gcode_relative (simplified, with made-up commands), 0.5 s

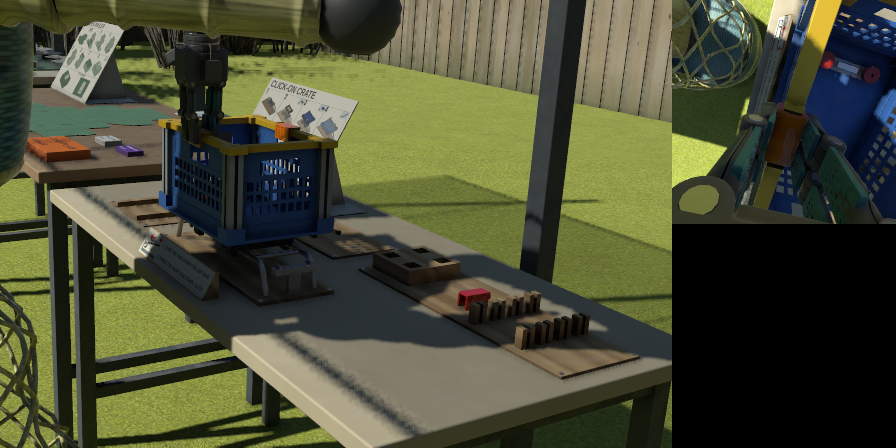R 482 -23 261, 0 -1 -100, 100 7 0, 25. Base. Camera -112 -1554 562, 48 83 -27, 87 -49 5

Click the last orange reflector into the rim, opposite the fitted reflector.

G91 G1 X1.9 Y0.2 Z-8.1 A0.0 B0.0 C0.0 S0.0
